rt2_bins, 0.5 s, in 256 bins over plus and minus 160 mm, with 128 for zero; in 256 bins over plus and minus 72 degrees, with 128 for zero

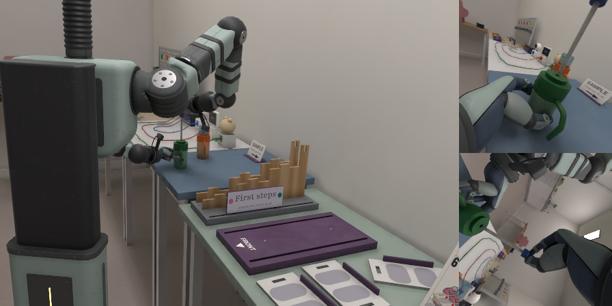R 565 -168 221, 93 11 -36, -9 99 6, 0, tips 13 32 104, 14 48 105, 5 38 53, -9 36 47. L 567 -160 45, 37 -86 -34, -92 -39 0, 47, tips 12 -9 104, 20 -69 105, 5 -69 105, -9 -36 47. Base. Camera -948 -432 516, 96 5 -28, 7 -100 5

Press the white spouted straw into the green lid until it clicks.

0 128 128 118 128 128 128 255 128 128 128 128 128 128 128 128 128 128 128 128 128 128 128 128 128 128 154 128 128 128 128 128 128 128 129 128 128 128 128 128 128 128
